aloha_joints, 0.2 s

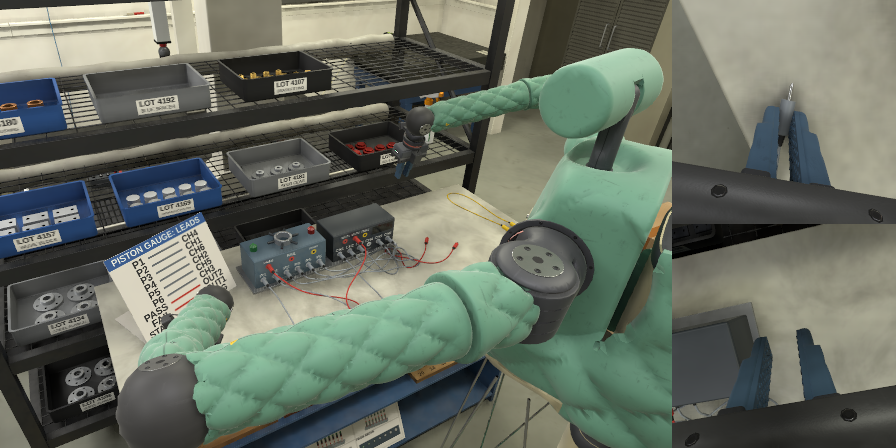R joints 112 73 -119 125 -105 75 -104, 656 -413 212, 24 -9 -97, -37 -93 -1, 23. L joints 95 64 -124 112 -123 60 -88, 719 442 16, 30 17 -94, 51 -86 0, 10. Torso joints 784. Camera -20 901 957, 49 -68 -55, -80 -60 3
[1.653, 1.116, -2.156, 1.948, -2.144, 1.052, -1.544, 0.09, 1.954, 1.268, -2.086, 2.181, -1.828, 1.304, -1.816, 0.20, 0.784]

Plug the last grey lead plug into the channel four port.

[1.671, 1.125, -2.147, 1.964, -2.129, 1.073, -1.553, 0.00, 1.954, 1.269, -2.086, 2.182, -1.829, 1.304, -1.816, 0.20, 0.784]
